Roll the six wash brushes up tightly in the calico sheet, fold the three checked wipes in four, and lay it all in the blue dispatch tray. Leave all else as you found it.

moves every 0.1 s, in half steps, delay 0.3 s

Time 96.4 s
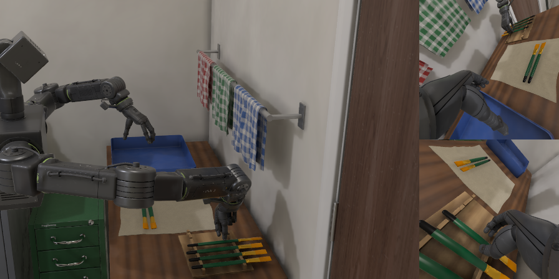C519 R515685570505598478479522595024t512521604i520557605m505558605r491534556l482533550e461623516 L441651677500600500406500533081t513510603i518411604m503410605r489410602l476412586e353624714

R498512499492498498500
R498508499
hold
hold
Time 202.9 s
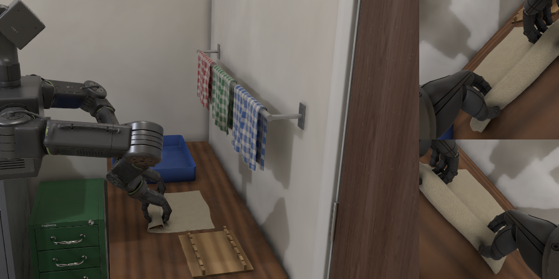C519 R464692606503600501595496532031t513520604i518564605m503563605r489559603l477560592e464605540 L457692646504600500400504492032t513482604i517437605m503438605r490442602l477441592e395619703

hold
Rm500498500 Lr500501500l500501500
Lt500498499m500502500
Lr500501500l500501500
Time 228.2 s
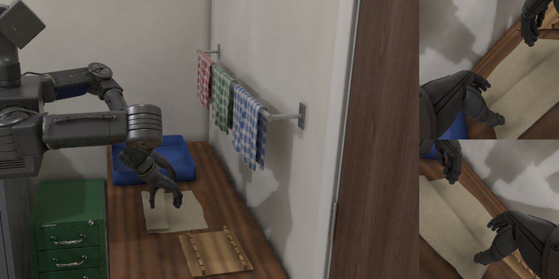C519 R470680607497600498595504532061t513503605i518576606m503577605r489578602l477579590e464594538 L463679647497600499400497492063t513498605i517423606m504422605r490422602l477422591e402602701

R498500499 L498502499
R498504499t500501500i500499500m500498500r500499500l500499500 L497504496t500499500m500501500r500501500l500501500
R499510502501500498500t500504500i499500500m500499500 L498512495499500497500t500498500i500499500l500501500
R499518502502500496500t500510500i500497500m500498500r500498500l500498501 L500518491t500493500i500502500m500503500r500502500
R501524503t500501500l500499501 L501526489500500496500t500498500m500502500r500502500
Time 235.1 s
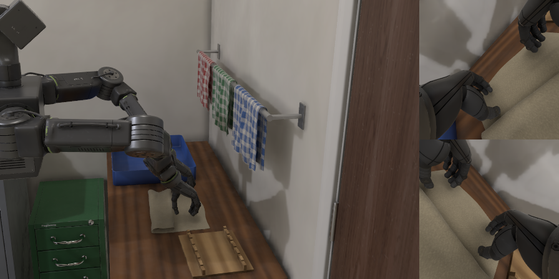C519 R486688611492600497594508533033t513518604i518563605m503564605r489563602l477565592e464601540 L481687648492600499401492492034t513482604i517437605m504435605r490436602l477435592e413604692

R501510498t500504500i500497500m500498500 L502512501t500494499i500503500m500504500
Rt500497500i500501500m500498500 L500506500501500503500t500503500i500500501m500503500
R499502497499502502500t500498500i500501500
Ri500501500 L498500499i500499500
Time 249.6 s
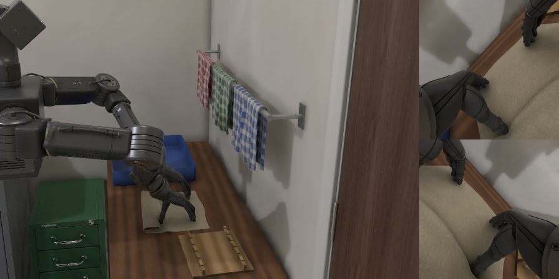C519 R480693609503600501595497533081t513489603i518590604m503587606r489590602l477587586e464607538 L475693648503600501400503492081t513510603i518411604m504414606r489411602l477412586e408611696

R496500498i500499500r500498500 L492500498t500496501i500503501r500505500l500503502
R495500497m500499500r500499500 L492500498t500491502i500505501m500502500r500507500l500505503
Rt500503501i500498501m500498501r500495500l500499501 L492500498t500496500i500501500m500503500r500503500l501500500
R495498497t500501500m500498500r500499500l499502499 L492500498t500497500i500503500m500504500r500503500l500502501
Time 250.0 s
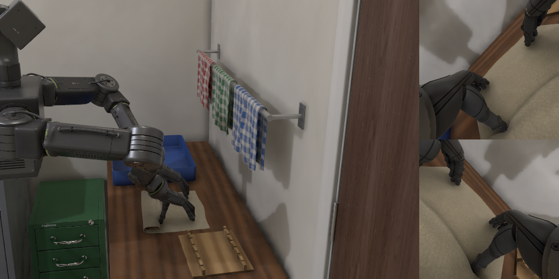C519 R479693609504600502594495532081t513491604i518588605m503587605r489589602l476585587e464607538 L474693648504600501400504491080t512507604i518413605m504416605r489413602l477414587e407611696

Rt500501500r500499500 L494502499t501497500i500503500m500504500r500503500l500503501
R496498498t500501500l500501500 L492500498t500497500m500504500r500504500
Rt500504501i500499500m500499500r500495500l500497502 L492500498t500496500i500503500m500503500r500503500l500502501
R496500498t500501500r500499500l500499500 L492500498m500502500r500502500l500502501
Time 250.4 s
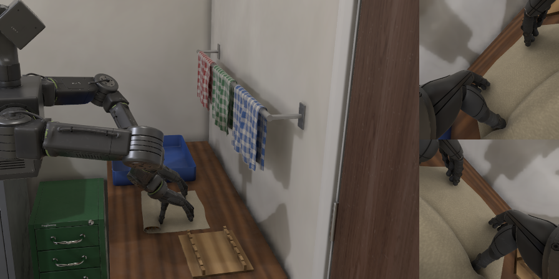C519 R479693608504600502594495533080t513493604i518586605m503586605r489585602l477583588e464607537 L473693648504600501400504491072t512502605i518417606m504419605r489418602l477416588e407611696

R496500498498500504500 L494502499499500502500i500502500
R498502499497500505500t500499500l500502499 L496502498499500506500t501498500i500499500r500504500l500504502
R500502500497500510500l500499501 L498504499498500508500t500501500i500498500r500501500l500501501
R500504500497500510500t500498500m500501500r500501500l501499501 L501506498499500511500t500501500i500499500
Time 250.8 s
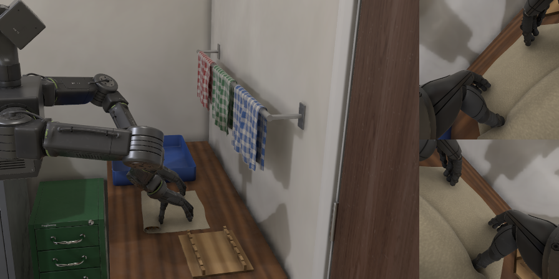C519 R478693608504600502594495533077t513496605i518584606m503585605r489583602l477582589e464607537 L472693648504600501400504491064t512499605i518422606m504423605r489422602l477420590e406611697

Rl500501500 L500506500500500509500l500499499
R498502499498500504500i500501500r500502500l500502499 L496506498t500502500m500498500r500497500l500497499
L494506499t500503500m500497501r500496500l500497499
R498504499t500499500i500501500m500501501l500502499 Li500500499
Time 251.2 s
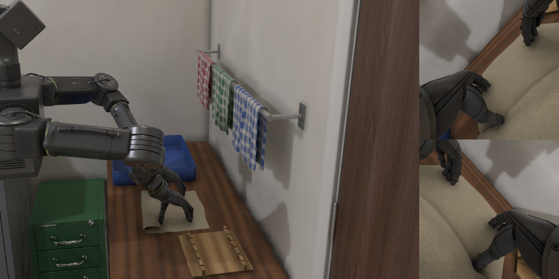C519 R478693608500600501595500533078t513494605i518584605m503585605r489584602l477583588e464607538 L472693648500600500400500491063t512498605i518421606m504423605r489424602l477423591e407611697

R496504498 L494506499t501504500i500498500m500495501r500497500l500498499
Rt500498500i500501500m501502501r500501500 L492506498499500502500i500498500
R497504496 L492506498t501506499i500497500m500493500r500497500l500497498
Rt500498499m501502500r500501500l500501500 L492508498
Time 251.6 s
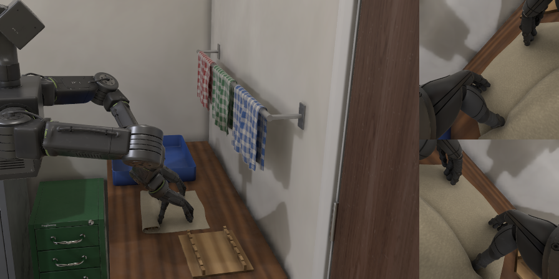C519 R478693608499600500595501533080t513493604i518586605m503585605r489586602l477585587e464607538 L471693648498600500400498491066t512500605i518420606m503422605r489420602l476420590e408610696

R497504496t500497499i500501499m501503500 L494506499t500507499i500497500m500492500r500497500l500496498
R496504498m500502500 L494506499t500504500i500499500m500494501r500499500l500497499
R496504498t500496499i500502499m500503500r501501500l500502499 L494506499t500507498i500497499m500491500r500497500l499495498
R496504498t499498499i500502499m500501500r501500500l500501499e500498504 L494506499499500502500t500504498m500492500
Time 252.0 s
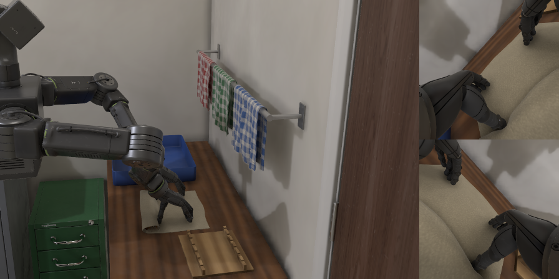C519 R478693608499600500595501533081t513493604i518586605m503587605r489587602l477586587e464607538 L471693647498600500400498491074t513504604i518417605m503418605r489417602l477420590e407610697

Rt500497499i500505498m500504500r500502500l500502499e500496504 L494508499t500506498i500496499m500489500r500496500l500496498
R496504498500500500500t499498500i500504499m501501501r500499500l499500500 L494506499t501504498i500499500m500491500r500499500l500499499
Rt499495498i500507497m501504500r500502500l500502499 L494508499499500502500t501508498i500498500m500488500r500497500l500497498
R497504496i500505498 L494508499t502509497m500489499l500498499
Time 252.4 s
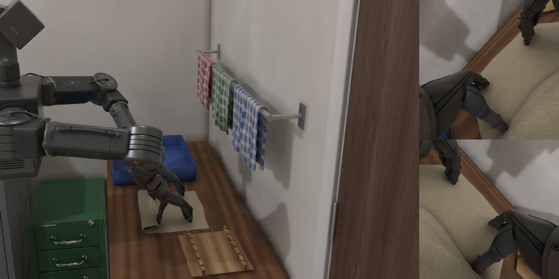C519 R477693608499600500595501533081t513492604i518584606m503588605r490588602l477586587e464607538 L470693647499600500400499491081t513508604i518414605m503415605r489414602l476416588e407611697

Rt500495498i500502499 L494508499t501509497m500489499
Rt500495498m500504500 Lt501508497
R498504499 Lt500507497
Lm500491498
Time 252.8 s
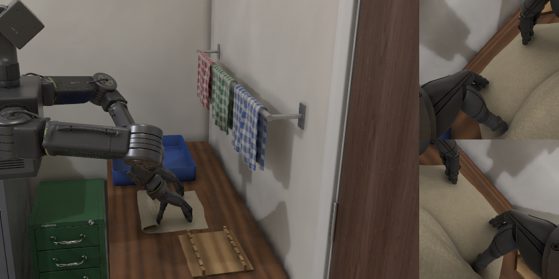C519 R477693608500600500595500532081t512490603i518588605m504589605r490590602l477588586e464606538 L469693647499600500400499491081t513509604i518411604m503411606r489411602l476412586e406611697

hold
Lt500506497
Lm500492498
Rt501497499
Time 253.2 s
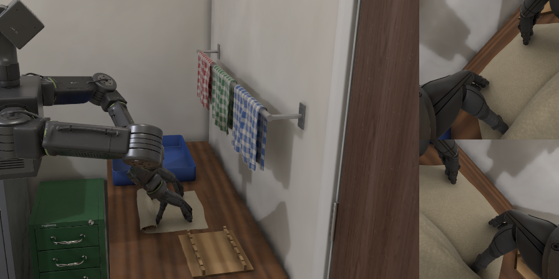C519 R477693608500600500595500532081t512489603i518586605m504590605r490590602l477588585e464606538 L469693647499600500400499491081t513511603i518412605m504410606r489410602l476412586e406611697

Rt501499500 Lt500501500m500498500
Lt500500501m500499500
Rt501500500m500502500 Lt500499500
Rm500501500 Lt500499500i500498499m499501500
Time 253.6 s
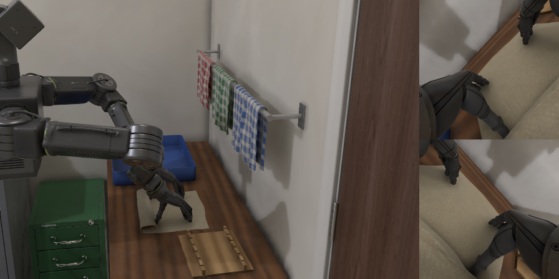C519 R477693608500600500595500532081t512487602i518586605m503591605r490590602l477588585e464606538 L469693647499600500400499491081t513515601i518412605m504405604r489410602l476412586e406611697

Rt500501500
Rt500501500 Lm499502501
Rt500501500 Lt500499500m499503501
Rt500501501 Lt501498501i501497499m500504502
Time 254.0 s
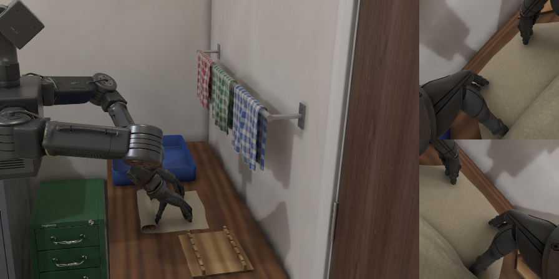C519 R477693608500600500595500532081t513487602i518586605m503591605r490590602l477588585e464606538 L469693647499600500400499491081t513512602i517412605m504405604r489410602l476412586e406611697

Rt500501501m499500500 Lt501497501m500505502
Li501497499m500506502
Lt500500501
Rm500499500 Li499500500m499507502
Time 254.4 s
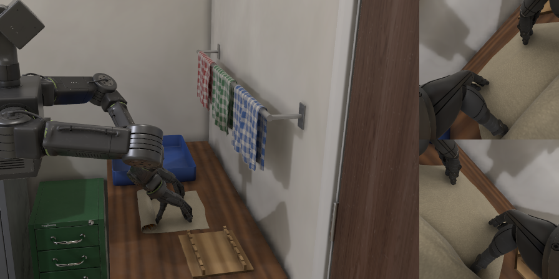C519 R477693608500600500595500532081t513489603i518586605m503591605r490590602l477588585e464606538 L469693647499600500400499491081t513511602i517412605m503406604r489410602l476412586e406611697

Ri500504499 Lm499508501
Rm500499501 Li500501500m499509501
Ri500504499 Lm500509502
Ri500501500 Lm500508502
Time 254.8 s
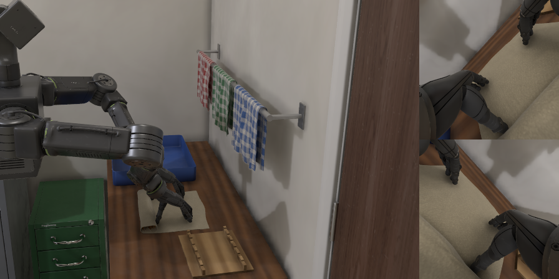C519 R477693608500600500595500533081t513489603i518586605m503591605r490590602l477588585e464606538 L469693647499600500400499491081t513510603i518410604m504406605r489410602l476412586e406611697

Ri500499500 Lm500508502
Rm500498501
Lm500509502
hold
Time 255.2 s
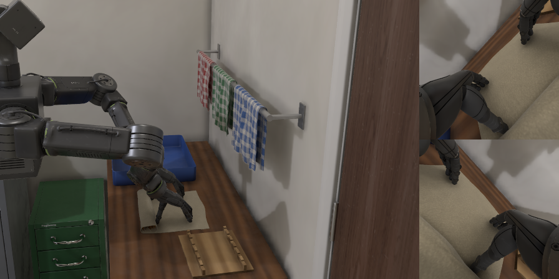C519 R477693608500600500595500533081t513489603i518590604m503591605r490590602l477588585e464606538 L469693647499600500400499491081t513510603i518411604m503409604r489410602l476412586e406611697

hold
Lm500509502
hold
Rm500498500
hold
Rm500497500 Lm501509502
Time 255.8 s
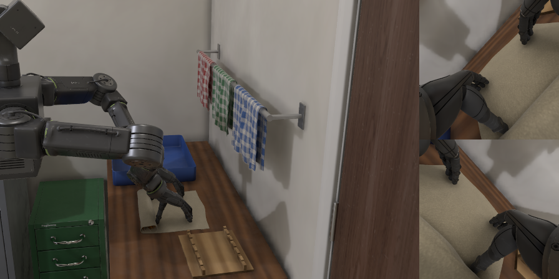C519 R477693608500600500595500533081t513489603i518589604m503590605r490590602l477588585e464606538 L469693647500600500400500491081t513510603i518411604m503410605r489410602l476412586e406611697

Rm500497501
hold
hold
Lm500508502
hold
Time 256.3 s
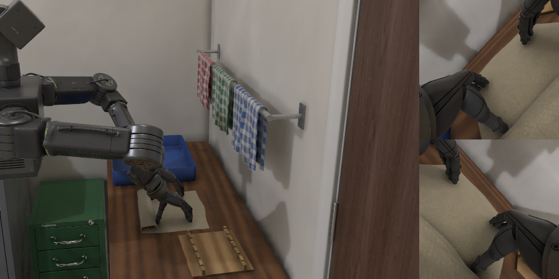C519 R477693608500600500595500533081t513489603i518589604m503590605r490590602l477588585e464606538 L469693647500600500400500491081t513510603i518411604m503411605r489410602l476412586e406611697

hold
Rm500496501
hold
hold
Rm500496502
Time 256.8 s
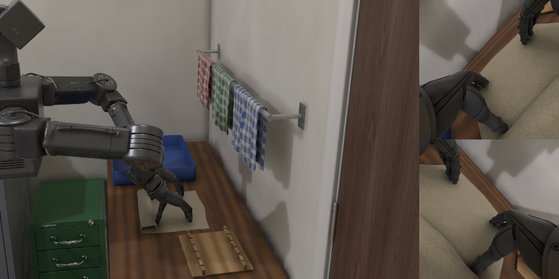C519 R477693608500600500595500533081t513489603i518589604m503590605r490590602l477588585e464606538 L469693647500600500400500491081t513510603i518411604m503411605r489410602l476412586e406611697

hold
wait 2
Lm501507502
hold
hold
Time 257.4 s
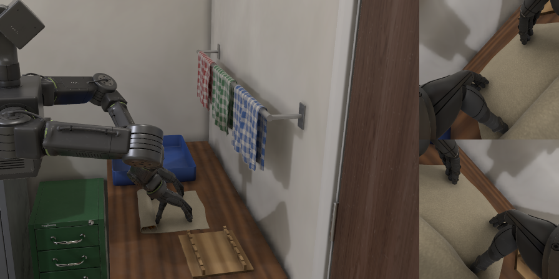C519 R477693608500600500595500533081t513489603i518589604m503590606r490590602l477588585e464606538 L469693647500600500400500491081t513510603i518411604m503411605r489410602l476412586e406611697

Rm500496500
hold
Lm500507501
Rm500496501
hold
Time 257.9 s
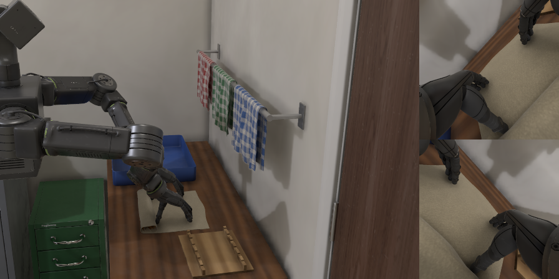C519 R477693608500600500595500533081t513489603i518589604m503590606r490590602l477588585e464606538 L469693647500600500400500491081t513510603i518411604m504411606r489410602l476412586e406611697

hold
hold
hold
hold
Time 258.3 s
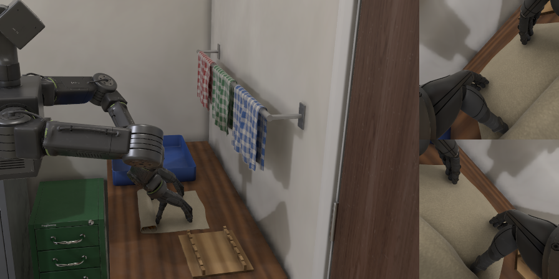C519 R477693608500600500595500533081t513489603i518589604m503590605r490590602l477588585e464606538 L469693647500600500400500491081t513510603i518411604m503411605r489410602l476412586e406611697

Rm500495501 Lm500506501
hold
hold
hold
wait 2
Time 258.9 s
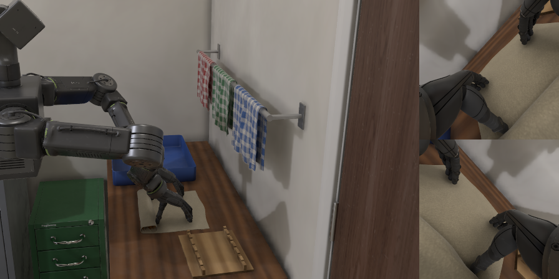C519 R477693608500600500595500533081t513489603i518589604m503590605r490590602l477588585e464606538 L469693647500600500400500491081t513510603i518411604m503411605r489410602l476412586e406611697

hold
R499502497 L496506498499500502500m501506502
R501502498 L498504499
R503500499500500500500 L501504498500502500500
R504498500501500498500 L504502497
R506494501m500497501 L505498498500502500500e506494496
R506490501501500498500t500502501i500498501m500496501r500498500l500498501 L506494496500500500500t499499501i500502501m501506501r500502500l500501501e506494496
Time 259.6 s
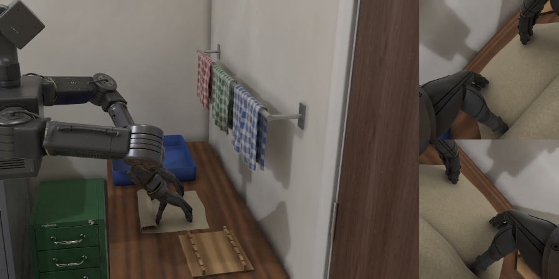C519 R477693608500600500595500533081t513489603i518589604m503589605r490590602l477588585e464606538 L469693647500600500400500491081t513510603i518411604m503411605r489410602l476412586e406611698

R504486500501500498500m500498500 L504490497e506492496
R500482500i500497501m500500499r500498500 L502484496500500500500t500497501i500503501m500505500r500503500l500502501e503490499
R497478501t500504501i500495501m500502499r500494500l500496502 L497478496t500497501m499500499e503486499
R496476500t500509502i500492501m500499499 L495476496t500497501i500504501r500502500e498486504
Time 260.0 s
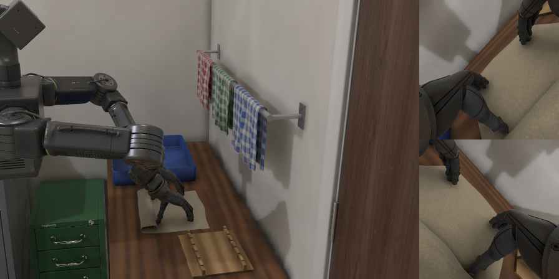C519 R478693608501600500595499533081t513490603i518589604m503585606r490590602l477588586e464606538 L470693647501600500400501492081t513510603i518411604m504415606r489411602l476412586e406611697

R492476498t500504501i500498501m500499500r500498500l500499501 L493476497t500497501i500504501r500502500l500502501e498484504
R489476499499500502500t500508501i500498500m500497500r500498500l500498501 L491476496t500492502i500506501m500501499r500504500l500504502
R483476498t500499499i500502499m500499500l500499501 L486476493t500496500i500503500r500504500l500501500
R479476499t500503500i500498500m500498500r500496500l500496502 L480476490499500502500t500497501i500501500m500500499r500505500l500503502
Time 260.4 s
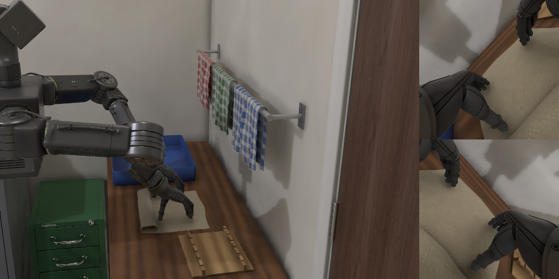C519 R478689609501600501595499533076t513495605i518582606m503585605r490584602l477584588e464604537 L470690647501600500400501492078t513507604i518415605m503418606r489414602l477414587e406609697

R472478498499500502500t500497499i500500499m500498500r500499500l500501499 L475476488t500503499i500499499m500502500r500501500l500503502
R466480497t500502499i500496500m500495500r500496500l500497501 L468478487501500503500t500499499i500503499m500505500r500504500l500505503
R462484495499500502500m500495500r500496500l500497501 L463484484t500499499r500504500l500502501
R458488495t500504500i500495500m500495500r500496500l500496502e500490504 L460488485t500496499i500505500m500505500r500504500l500504501
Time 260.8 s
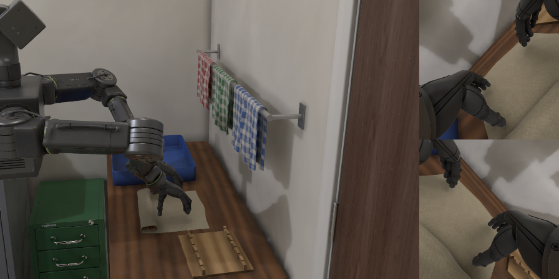C519 R476686609501600500595499533071t513499605i518582606m503583605r490581602l477582589e464602537 L468686646501600500400501492070t513502606i518419606m503419605r489419602l476417588e405606698

R459492493t499504500i500496500m500495500r500496500 L460492487499500502500i500504500m500504500r500504500
R461496494t500502500i500501500m500499500 L461496488t500496500
R469498496t500508500i500498500m500499500 L469498492t500496500i500503500
R478500496t500501500m500499500 L477500493t500490500i500505500m500503500
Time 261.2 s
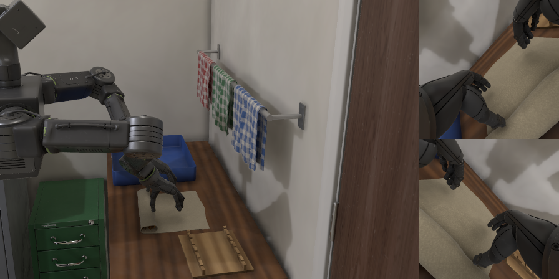C519 R471683608500600500595500533063t513501604i518577605m503577605r490577602l477576591e464600537 L463683644500600500400500492064t513500605i518423605m503424605r489423602l476422591e404605700

R486500498t500505500m500498500 Lt500498500i500501500m500501500
Rt500498500m500499500 Li500499500m500499500l501501501
R496500498
Ll501502501
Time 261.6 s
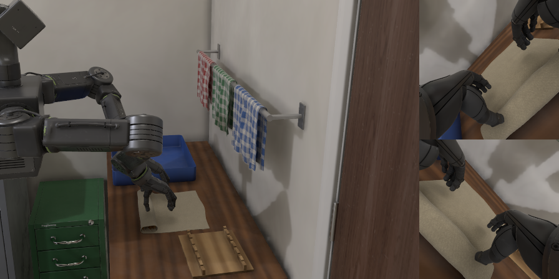C519 R465682608500600500595500533055t513507604i517574605m504575605r490574602l477576591e464600537 L458683643499600500400499492054t513494604i518428605m503427605r489426602l476424591e402606701

Li500499500l500499500
Ll500499500
hold
R498500499 L499500497
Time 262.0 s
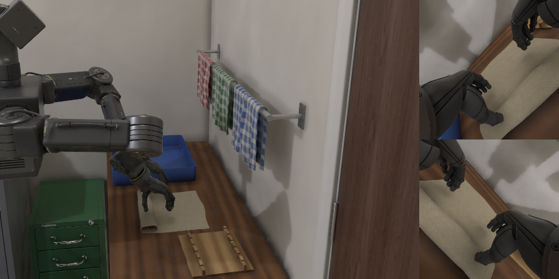C519 R465682607499600500595501533056t513505605i517574605m504574605r490574602l477576591e464600538 L457683642499600500400499492055t513495604i518427605m503426605r489426602l477425592e402606701

R496504498 L497502496
R492506498 L495506497
R490510497 L493508497501500498500
R490510497 L491512496e504506497
R490512497 L491512496e504508495
R490512497 L493514497e503506499
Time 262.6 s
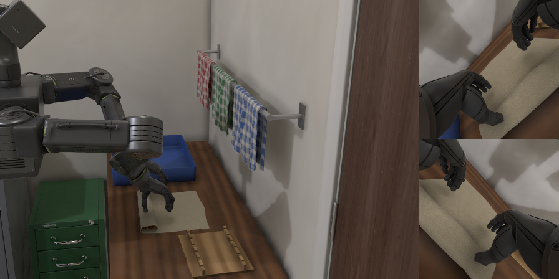C519 R464683607499600500595501533056t513505605i517574605m504574605r490574602l477576591e464601538 L457684642499600500400499492056t513495604i518426605m503426605r489426602l477424591e402606701

R491514496500502500500 L495512497e504506497
R495514497 L495512497
R496512498 L496510498
R500510500 L500510500
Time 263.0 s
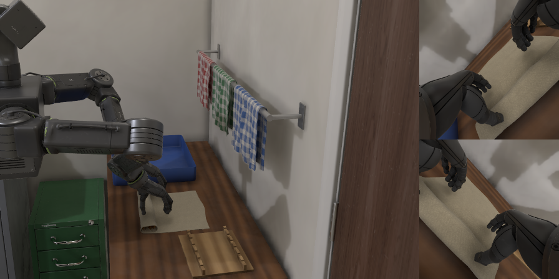C519 R463685607499600500595500533056t513505605i517574605m504574605r490574602l477576591e464602538 L456686642500600500400500492056t513495604i518426605m503426605r489426602l477424591e402608701

R503506499 L504508500
R507504499 L506504501
R511502501 L511500501
R513500502 L513498502
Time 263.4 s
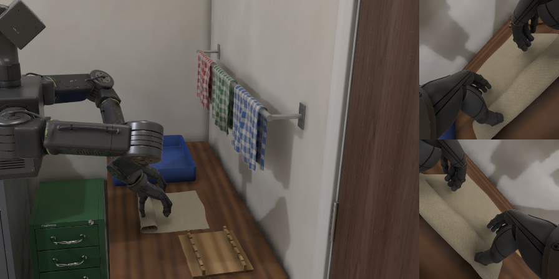C519 R462687607499600500595501532056t513505605i517574605m504574605r490574602l477576591e464604539 L456688642500600500400500492056t513495604i518426605m503426605r489426602l477424591e402609700

R514498502e500492504 L515496501501500498500
R514498502 L515496501
R514496502 L515496501
R517496502 L514496502
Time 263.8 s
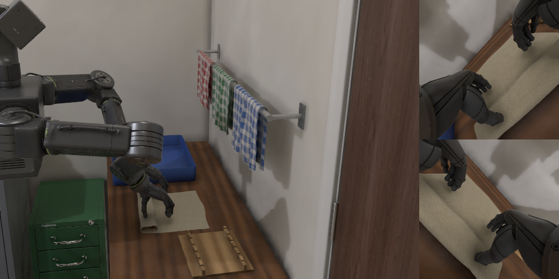C519 R464688607499600500595501532056t513505605i517574605m504574605r490574602l477576591e464605539 L458688642500600500400500492056t513495604i518426605m503426605r489426602l477424591e403609700

R517496502 L514496502
R515498501 L514496502
R514498502 L514496502
R514498502 L516496503
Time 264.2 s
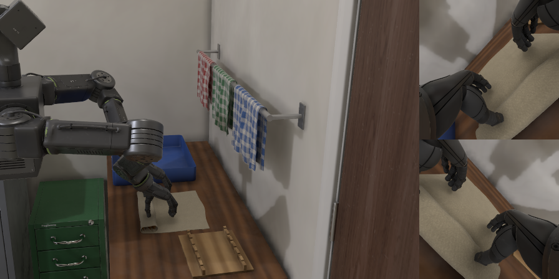C519 R467688608499600500595501532056t513505604i517574605m504574605r490574602l477576591e464603539 L460688643500600500400500492056t513495604i518426605m503426605r489426602l477424591e404609699

R514498502 L516498503
R514500502 L515498501
R514500502 L515500501
R515500501 L515498501
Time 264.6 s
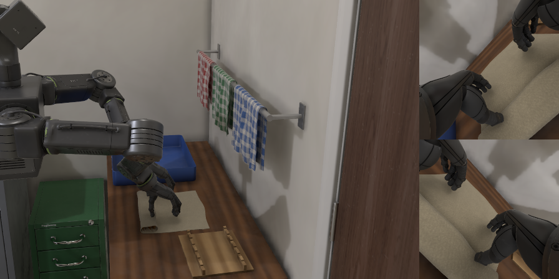C519 R470687609499600500595501532056t513505604i517574605m504574605r490574602l477576591e464603539 L463687643500600500400500492056t513495604i518426605m503426605r489426602l477424591e404608699

R515500501 L514500502e510492494
R515500501 L514500502
R514500502 L514500502
R514502502 L513500502
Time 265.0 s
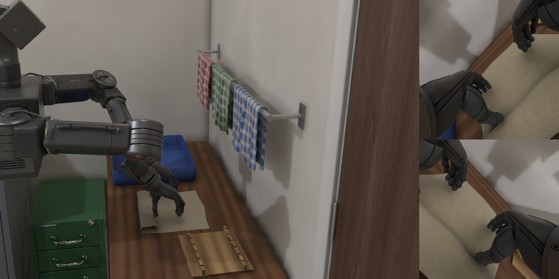C519 R473688609499600500595501532056t513505604i517574605m504574605r490574602l477576591e464603539 L466687644500600500400500492056t513495604i518426605m503426605r489426602l477424591e405608698

R513502502 L513502502
R513502502 L513502502
R513502502 L513502502
R511502501 L511502501
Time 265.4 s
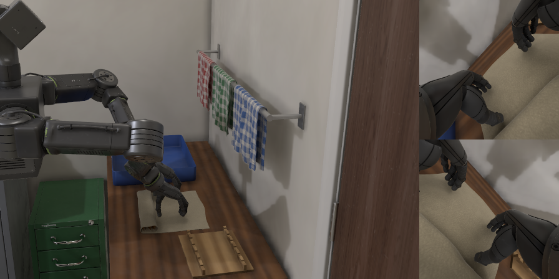C519 R475688610499600500595501532056t513505604i517574605m504574605r490574602l477576591e464603539 L468688644500600500400500492056t513495604i518426605m503426605r489426602l477424591e407607697

R511502501e500496504 L510502503
R511502501 L510502503
R508502502 L508502502
R504502502
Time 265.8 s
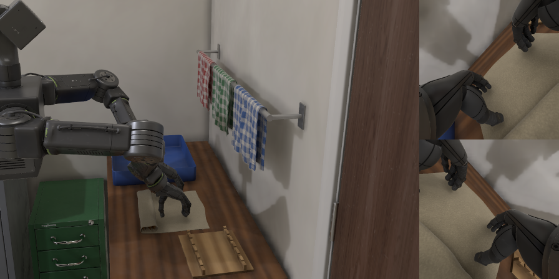C519 R477689610499600500595501532056t513505604i517574605m504574605r490574602l477576591e464604539 L471688645500600500400500492056t513495604i518426605m503426605r489426602l477424591e408607696

R502500501 L503500499
hold
hold
hold
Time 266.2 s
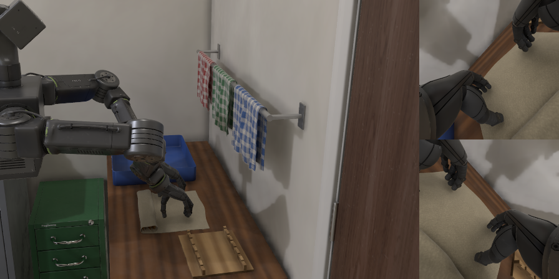C519 R479689610499600500595501532056t513505605i517574605m504574605r490574602l477576591e464603539 L472689645500600500400500492056t513495604i518426605m503426605r489426602l477424591e408608696

R499496497 L498496499498500499500
R496494498503500499500t500499500i500501500m500501500r500501500l500501500 L496494498t500501500i500499500m500499500r500499500
R495490497506500501500 L496490498494500499500
R495486497508500502500t500498500 L495486497491500500500t500502500i500499500l500499500
R493482497512500503500t500499500 L495482497489500499500
R492478498512500503500t500499500i500501500m500501500r500501500l500501500 L493478497487500498500i500499500m500499500r500499500l500499500
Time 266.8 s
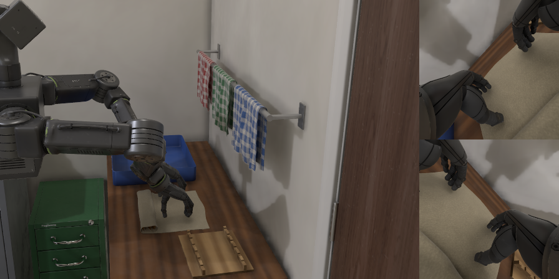C519 R479689610499600500595500532056t513505605i517574605m504574605r490574602l477576591e464603539 L472689645500600500400500492056t513495604i518426605m503426605r489426602l477424591e408608696

R487478498512500503500t500499500 L488478497487500498500
R484478497513498502500t500498500i500502500m500502500r500501500l500502499 L484480497487500498500t500501500i500498500m500498500r500498500l500498499
R476484495i500501500r500501500 L476486495490500497500i500499500r500499500
R469488492507500499500i500501500r500502500 L469490494t500502500i500499500r500499500
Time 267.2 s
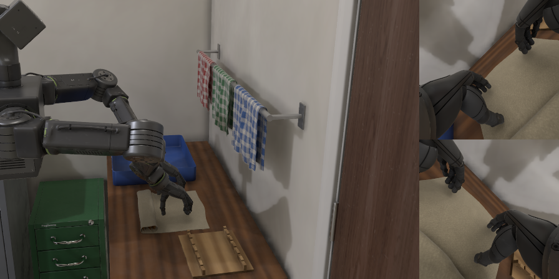C519 R478686610498600506595500532058t513504605i517575605m504575605r490575602l477576591e464603536 L472686645501600494400500492058t512496604i518425605m503425605r489425602l477424591e406607698

R462492491504500495500e500502491 L462492491497500496500i500499500
R456494490503500495500t500499500i500501500m500501500e501502498 L458494491500500496500t500502500m500499500r500499500e481502513
R454498489501500494500i500501500e500502504 L454496489501500494500i500499500r500499500
R452500490501500494500t500498500i500502500m500502500r500501500 L450500489501500494500i500499500m500498500r500498500
